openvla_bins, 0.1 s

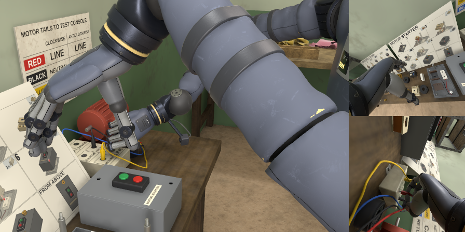R -179 72 920, -85 31 42, -31 35 -88, 0, tips 16 36 106, 18 57 108, 6 45 63, -10 43 56, -22 42 51. L -114 33 450, -1 92 39, 100 2 -3, 96, tips 15 12 123, 21 -106 124, 4 -106 125, -13 -107 122, -28 -104 102. Base. Camera 1275, 1 -92 -39

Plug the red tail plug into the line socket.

128 130 129 128 128 128 1 128 129 127 128 127 127 128 128 128 128 128 128 128 128 128 128 128 128 128 128 128 255 128 128 128 128 128 128 128 128 128 128 128 128 128 128 128 128 128 128
